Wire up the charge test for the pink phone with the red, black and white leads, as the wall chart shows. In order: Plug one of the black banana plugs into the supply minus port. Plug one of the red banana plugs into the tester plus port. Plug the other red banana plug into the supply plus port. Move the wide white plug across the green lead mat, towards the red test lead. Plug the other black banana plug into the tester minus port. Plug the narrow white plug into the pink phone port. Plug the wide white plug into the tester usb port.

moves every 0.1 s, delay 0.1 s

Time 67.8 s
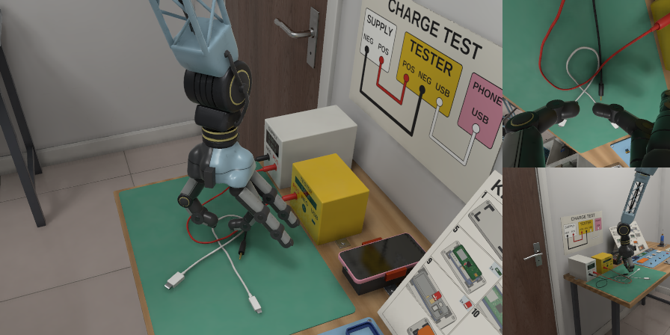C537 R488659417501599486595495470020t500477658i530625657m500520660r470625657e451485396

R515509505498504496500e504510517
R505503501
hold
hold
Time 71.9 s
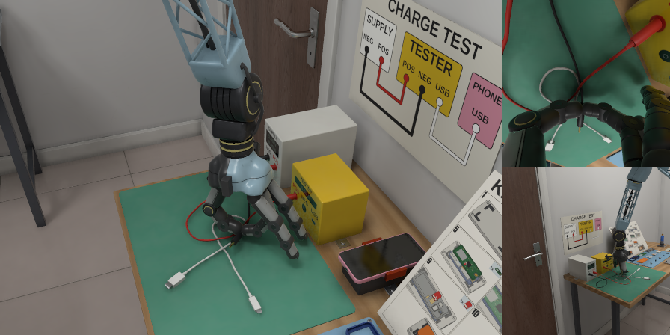C537 R497665419508598484593487465000t500482658i530600674m500502660r470600674e453489404

Rt500507497i500498501r500497501
hold
Ri500498501r500498501
R500499500500498500500
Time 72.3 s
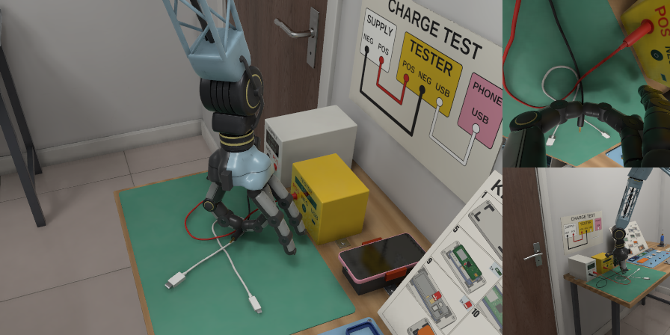C537 R497664419507598484593487465000t500483658i530598675m500503660r470596676e453489403

R500494500500486500500e498494491
R499489500501471499500e493488485
R499484499502459498500e490484479
R498483500502454498500
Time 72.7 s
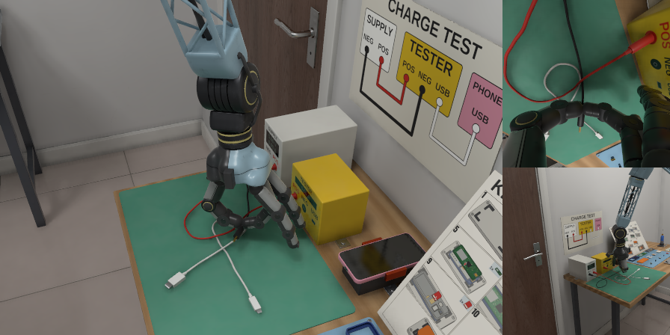C537 R497661419511598486598487483000t500483658i530597676m500503660r470595676e452487400

R499485501502453499500
R498488501502454500500
R499492502503458500500
R499496502503462500500
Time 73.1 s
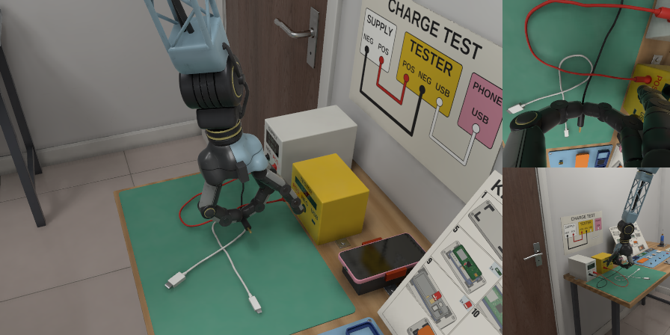C537 R496655420518598500584485552000t500483658i530597676m500503660r470595676e449481385

R499499503502465501500e513509449
R501501502502467501500
R503502502502468501500
R503504503502468502500
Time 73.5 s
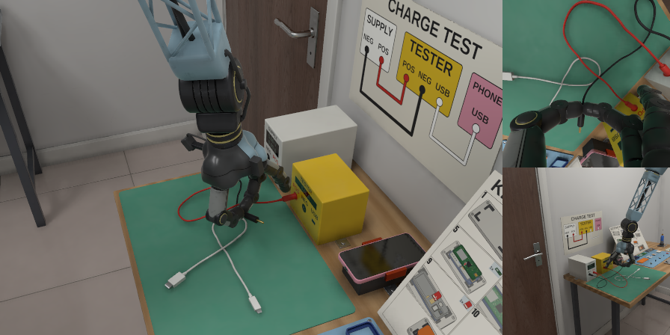C537 R496654422514598511550483585000t500483658i530597676m500503660r470595676e454486366

R505505504502468502500e520534439
R507507503502468502500e520540440
R508507503502467502500
R509508504502466502500
